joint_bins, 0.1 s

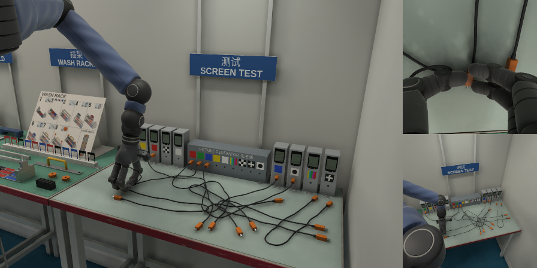R joints 99 -5 131 128 59 -13 6, 448 -447 11, 0 14 -99, -85 53 7, 2, tips 0 -15 158, 15 7 158, -15 13 161. Torso joints 767. Base. Camera -601 -590 543, 95 -12 -30, -12 -99 2

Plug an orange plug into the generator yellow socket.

128 128 128 128 128 128 128 35 128 126 128 128 131 128 128 130 128 128 128 128 128
